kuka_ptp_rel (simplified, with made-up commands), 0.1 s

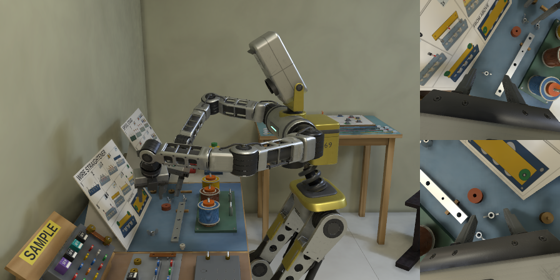R joints 100 32 -119 95 -91 42 19, 523 -84 46, 30 30 -91, 71 -70 0, 59. L joints 91 33 -87 55 -70 81 -60, 597 187 148, 6 -42 -91, -99 -15 0, 59. Torso joints 363. Base. Camera 555 1540 733, -12 -95 -28, -99 13 -2

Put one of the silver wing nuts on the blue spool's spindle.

R: PTP_REL {A1 -0.87, A2 -0.19, A3 -0.27, A4 -0.45, A5 -0.75, A6 -0.69, A7 0.19}
L: PTP_REL {A1 0.01, A2 0.02, A3 0.00, A4 0.06, A5 -0.01, A6 -0.01, A7 0.04}
